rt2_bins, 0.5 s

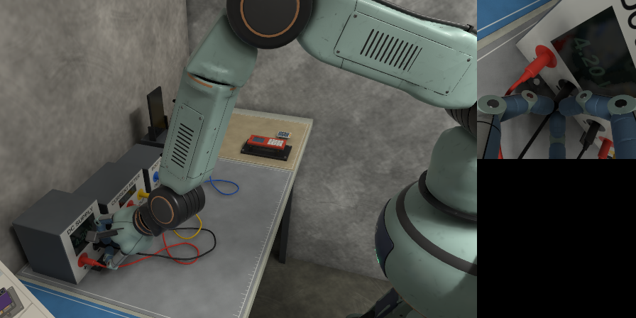R 634 144 46, 72 -6 -70, 27 -90 35, 7, tips 0 -12 134, 10 6 132, -9 7 134. Base. Camera 209 597 625, 25 -80 -54, -95 -30 0

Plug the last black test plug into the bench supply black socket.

0 86 129 176 127 130 128 150 128 118 129 137 132 130 118 133 130 128 128 128
